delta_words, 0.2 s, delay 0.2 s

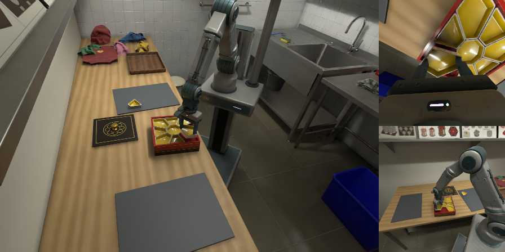R 37 695 795, -1 100 0, -83 -1 56, 69. Base. Camera 802, 4 64 76, 100 -6 0

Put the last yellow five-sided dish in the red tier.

R right 3 near 2 ccw 1 tipright 1 open 5 B500500500
